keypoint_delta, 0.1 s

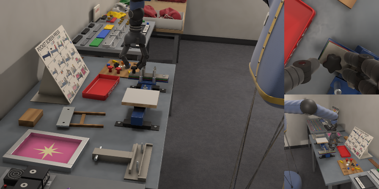R -8 671 1803, 0 100 0, 96 0 30, 37, tips 0 -31 177, 15 29 178, -15 29 178. Base. Camera 801, 2 42 91, 100 -5 0

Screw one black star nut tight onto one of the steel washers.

R500501500509499475491499524t500500500i500500500m500500500 B500500500
